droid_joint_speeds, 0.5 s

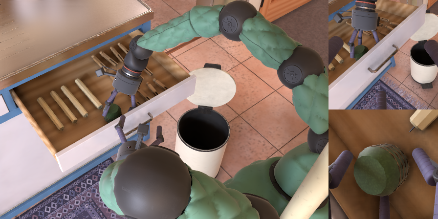R joints -10 55 17 67 23 47 104, 607 115 756, -11 57 -82, 92 -24 -29, 81. L joints 31 -19 43 134 102 54 20, 400 158 926, 72 -64 -29, -59 -77 24, 102. Torso joints 107. Camera -82 487 1755, 47 -41 -78, -62 -78 3

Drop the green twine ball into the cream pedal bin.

[0.00, 0.02, 0.00, -0.01, 0.00, 0.00, 0.00, 0.74, 0.00, 0.00, 0.00, 0.00, 0.00, 0.00, 0.00, 0.00, 0.000]
